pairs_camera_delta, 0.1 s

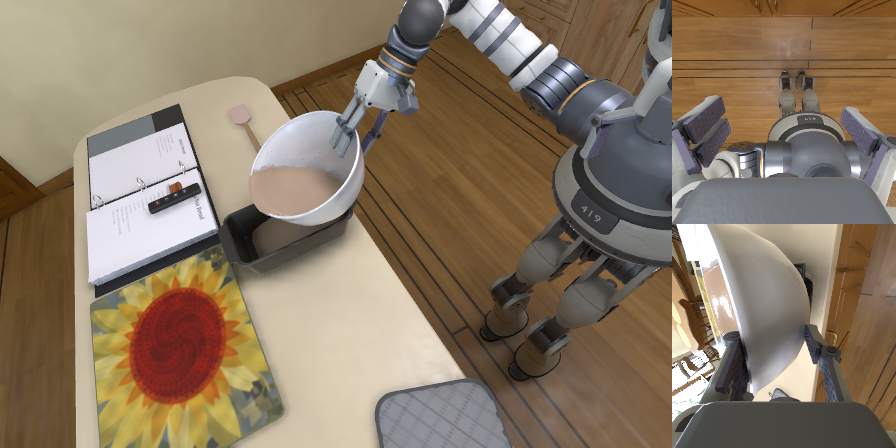R 31 -148 700, -43 71 56, 81 2 59, 48. L 345 -41 431, 13 59 80, -43 -69 58, 120. Camera 656, -13 -59 -80

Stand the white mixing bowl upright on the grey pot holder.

R: position x=-2 y=-1 z=-3 rotation rx=-3.0 ry=-4.7 rz=+3.2 grip=-3 | L: position x=+1 y=+0 z=+0
